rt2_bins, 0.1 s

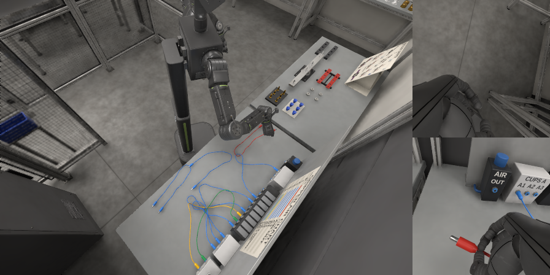R 404 -426 100, 35 21 -91, -1 -97 -23, 0, tips 15 32 90, 16 45 92, 6 37 54, -8 35 48, -18 35 44. L 374 345 135, 9 -93 -36, -29 -37 88, 9, tips 14 -24 90, 15 -55 91, 6 -36 62, -8 -34 55, -18 -33 50. Base. Camera -190 -877 1160, 15 44 -89, 96 -28 2

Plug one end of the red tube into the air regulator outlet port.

0 126 116 126 139 127 106 255 128 128 128 128 127 127 128 128 128 128 128 128 128 128 128 128 128 128 128 128 128 224 128 128 128 128 128 128 128 128 128 128 128 128 128 128 128 128 128 128
